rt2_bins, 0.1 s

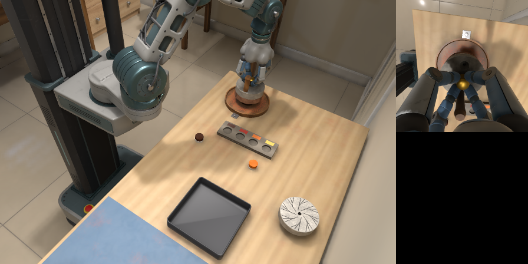R 408 326 110, 0 1 -100, 76 -65 0, 18, tips 0 -18 157, 20 0 157, 0 20 157, -17 0 157. Base. Camera 671 -549 791, -32 60 -74, 86 51 5

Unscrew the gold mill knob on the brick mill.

0 128 128 128 128 128 171 249 128 130 126 126 128 124 128 125 124 131 128 124 128 128 128
